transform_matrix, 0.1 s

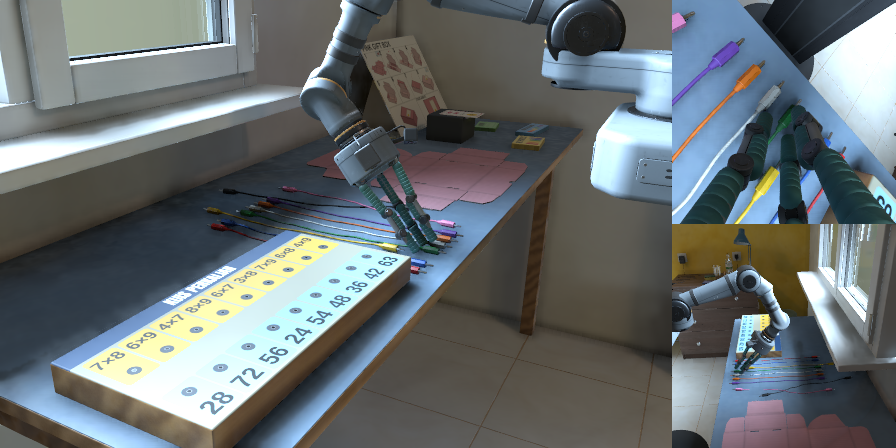R 421 64 22, -63 0 -78, -78 1 63, 24. Camera 57 1030 430, 45 -82 -35, -88 -48 0
matrix: -0.004 -0.779 -0.627 0.421 -1.000 0.007 -0.002 0.064 0.006 0.627 -0.779 0.022; gripper: 0.024

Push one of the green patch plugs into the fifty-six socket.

matrix: -0.004 -0.776 -0.631 0.418 -1.000 0.008 -0.004 0.064 0.009 0.631 -0.776 0.019
